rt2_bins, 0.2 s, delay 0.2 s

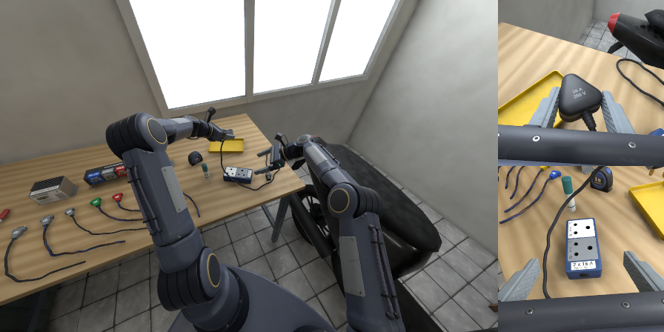R 555 261 120, -29 78 -55, 94 34 -1, 106. L 625 463 168, 78 -26 -57, -34 -94 -4, 50. Camera 45 40 672, 62 33 -72, 47 -88 0

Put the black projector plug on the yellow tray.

0 128 128 128 128 128 128 10 156 144 116 126 128 123 161
